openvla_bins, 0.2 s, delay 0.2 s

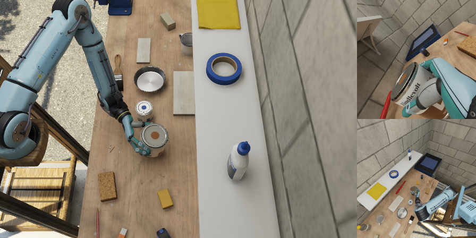R -105 75 1271, 95 31 3, -25 84 -48, 96, tips 13 -11 123, 20 107 124, 2 104 125, -13 104 122, -28 105 101. Camera 1263, 1 -49 -87

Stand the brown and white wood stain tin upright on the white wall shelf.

135 116 93 127 129 125 230 128 128 128 128 128 128 128 128 128 128 128 128 128 128 128
